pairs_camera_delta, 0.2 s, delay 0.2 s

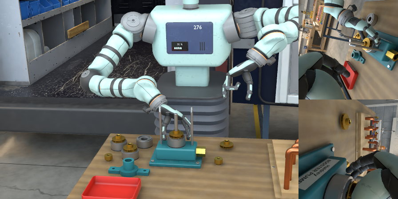R 91 125 1473, 5 93 -36, 100 -5 1, 66, tips 12 0 105, 17 78 105, 4 79 105. L 267 -10 1344, -8 99 -9, 96 5 -27, 36, tips 12 -6 104, 13 -73 105, 5 -36 62. Base. Camera 673, -4 -95 -32

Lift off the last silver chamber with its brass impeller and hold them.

R: position x=+0 y=+5 z=-11 rotation rx=-0.1 ry=+0.0 rz=+0.0 grip=+1 thumb thumb_x=+0 thumb_y=+0 thumb_z=+0 index index_x=+0 index_y=+0 index_z=+0 middle middle_x=+0 middle_y=+0 middle_z=+0 | L: position x=+0 y=+0 z=+0 grip=-1 thumb thumb_x=+0 thumb_y=+0 thumb_z=+0 index index_x=+0 index_y=+1 index_z=+0 middle middle_x=+0 middle_y=+0 middle_z=+0 | base forward=+0 left=+0 turn_left=+0.0
